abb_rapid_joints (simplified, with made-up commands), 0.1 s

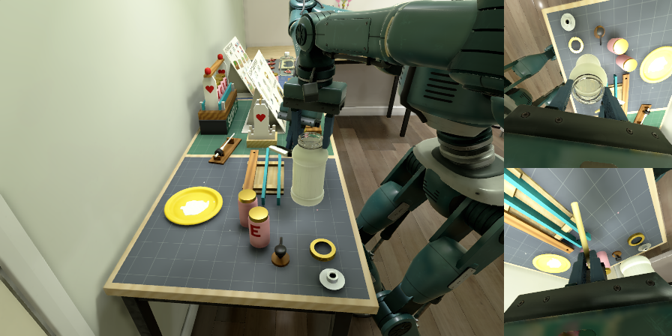R joints 111 49 -125 134 66 -48 -131, 381 -121 910, 30 29 -91, -69 72 0, 9. L joints 112 25 -100 108 -71 83 -48, 389 46 1026, -1 -3 -100, 79 -61 1, 54. Torso joints 379. Base. Camera 586 569 1316, -11 -83 -54, -99 16 -5
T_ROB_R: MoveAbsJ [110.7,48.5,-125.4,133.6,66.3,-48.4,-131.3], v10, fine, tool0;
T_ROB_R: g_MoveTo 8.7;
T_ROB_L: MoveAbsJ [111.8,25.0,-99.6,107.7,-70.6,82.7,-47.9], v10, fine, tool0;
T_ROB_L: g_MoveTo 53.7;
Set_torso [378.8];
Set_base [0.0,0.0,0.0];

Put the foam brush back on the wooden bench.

T_ROB_R: MoveAbsJ [106.4,45.8,-127.0,134.6,67.6,-53.6,-133.2], v400, fine, tool0;
T_ROB_R: g_MoveTo 0.0;
T_ROB_L: MoveAbsJ [111.9,25.1,-99.5,107.7,-70.5,82.8,-47.9], v10, fine, tool0;
T_ROB_L: g_MoveTo 43.9;
